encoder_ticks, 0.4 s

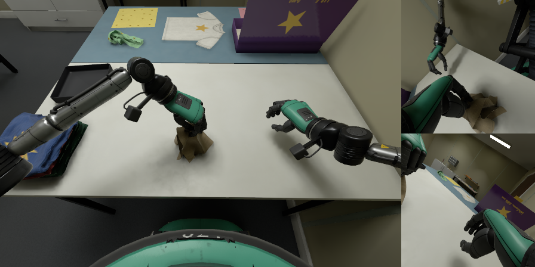R joints 43 86 -74 129 -17 -26 94, 450 -231 861, 40 17 -90, 85 29 43, 21, tips 15 29 124, 21 65 125, 4 65 125, -13 66 122, -27 67 109. L joints 51 37 -55 106 85 -76 -49, 399 29 869, 0 -1 -100, 22 98 -1, 0, tips 6 -50 119, 18 -49 124, 3 -60 129, -13 -49 122, -27 -49 109. Torso joints 258. Base. Head 0 51. Camera 121 0 1298, 54 0 -84, 0 -100 0
2542,3027,1207,3518,1856,1757,3115,21,15,29,124,21,65,125,4,65,125,-13,66,122,-27,67,109,2623,2472,1423,3256,3015,1181,1488,0,6,-50,119,18,-49,124,3,-60,129,-13,-49,122,-27,-49,109,258,0,0,2048,2048,2629

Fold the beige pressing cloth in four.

2542,3027,1207,3518,1856,1757,3114,22,15,29,124,21,65,125,4,65,125,-13,66,122,-27,68,109,2614,2466,1416,3244,3005,1192,1479,0,19,-69,110,20,-36,118,4,-44,121,-13,-47,122,-27,-49,109,258,0,0,2048,2048,2629
